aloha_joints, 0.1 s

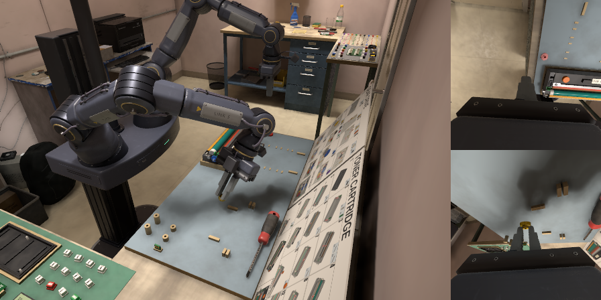R joints -3 63 22 63 -55 99 -39, 537 -178 75, -29 -46 -84, 94 -29 -16, 11. L joints 18 26 11 83 -26 70 1, 500 345 167, 0 0 -100, 1 -100 0, 0. Torso joints 517. Base. Camera 818 -738 636, -36 75 -55, 91 42 -2
[0.310, 0.460, 0.190, 1.446, -0.455, 1.223, 0.016, 0.00, -0.046, 1.094, 0.389, 1.104, -0.966, 1.727, -0.682, 0.10, 0.517, 0.000, 0.000, 0.000]

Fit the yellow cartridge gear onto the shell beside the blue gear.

[0.310, 0.460, 0.190, 1.445, -0.456, 1.224, 0.016, 0.00, 0.106, 1.047, 0.592, 1.115, -0.702, 1.690, -0.732, 0.00, 0.517, 0.000, 0.000, 0.000]
